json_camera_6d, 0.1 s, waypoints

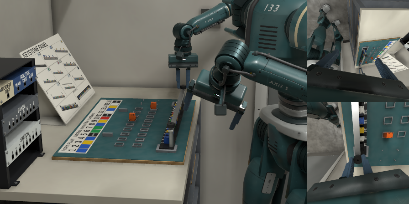R 115 -66 1931, 2 96 29, -100 3 -3, 23. L 138 31 1215, -14 59 79, -91 -39 13, 110. Base. Camera 1487, -2 -96 -30
{"right": {"position": [0.115, -0.066, 1.931], "rotation": [0.038, 0.287, -0.957, -0.999, 0.030, -0.030], "gripper": 0.023}, "left": {"position": [0.138, 0.031, 1.215], "rotation": [-0.384, 0.706, -0.595, -0.913, -0.386, 0.131], "gripper": 0.110}, "base": [0.000, 0.000, 0.000]}

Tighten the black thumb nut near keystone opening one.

{"right": {"position": [0.115, -0.065, 1.932], "rotation": [0.031, 0.285, -0.958, -0.999, 0.024, -0.025], "gripper": 0.000}, "left": {"position": [0.086, 0.014, 1.324], "rotation": [-0.254, 0.816, -0.520, -0.967, -0.217, 0.133], "gripper": 0.110}, "base": [0.000, 0.000, 0.000]}
